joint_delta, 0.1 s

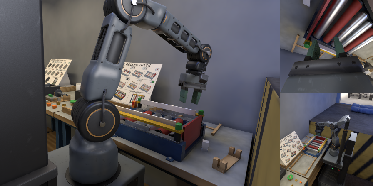R joints 22 8 104 2 73 110, 421 -135 172, -7 7 -99, -74 67 10, 43. Torso joints 434. Base. Camera -223 -362 299, 79 59 -17, 60 -80 6

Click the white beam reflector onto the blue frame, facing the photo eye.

R596542473509503557501 B500500500
